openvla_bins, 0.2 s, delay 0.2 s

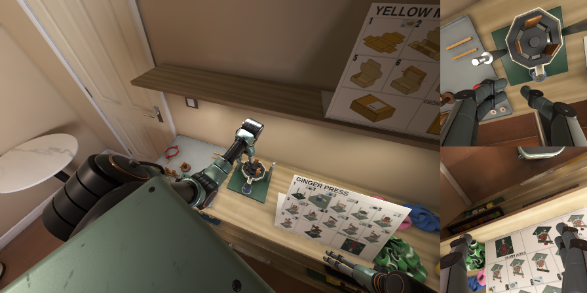R 446 435 509, 17 51 85, -75 -49 44, 126, tips 0 -75 146, 12 74 147, -12 74 147. L 117 79 789, -6 65 75, 71 56 -43, 20, tips 0 19 145, 12 -18 147, -12 -18 147. Base. Head 41 48. Camera 1705, 0 -67 -74

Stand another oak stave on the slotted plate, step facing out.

128 128 128 128 128 128 255 128 128 128 128 128 128 128 128 128 101 127 133 125 107 107 41 128 128 128 128 128 128 128 128 128 128 128 128 128 128
